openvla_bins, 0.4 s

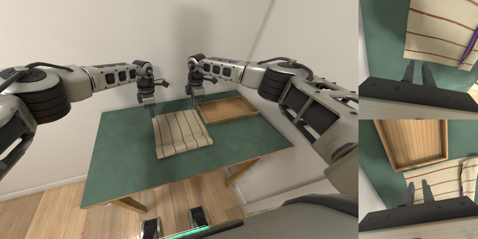R 76 -71 618, 3 74 68, 26 65 -72, 20. L -131 -29 580, 2 74 68, 27 65 -71, 20. Base. Head -12 48. Camera 474, 0 -67 -74

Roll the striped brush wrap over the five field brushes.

122 116 148 143 125 131 47 122 116 148 143 125 130 46 128 128 128 128 128
